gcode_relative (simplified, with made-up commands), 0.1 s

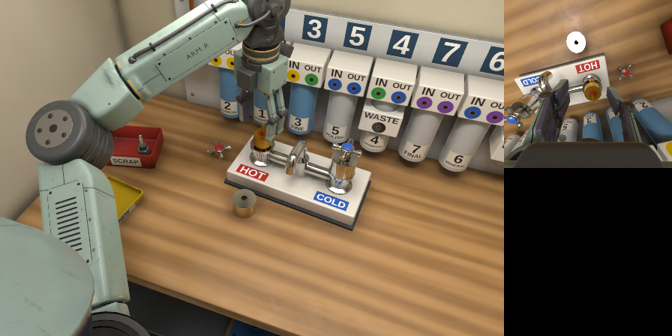R 748 0 173, 0 0 -100, 35 94 0, 64. Camera 154 -195 689, 65 23 -72, 34 -94 1

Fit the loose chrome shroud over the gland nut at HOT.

G91 G1 X-20.1 Y-0.8 Z-10.9 A0.2 B0.0 C-0.9 S66.1
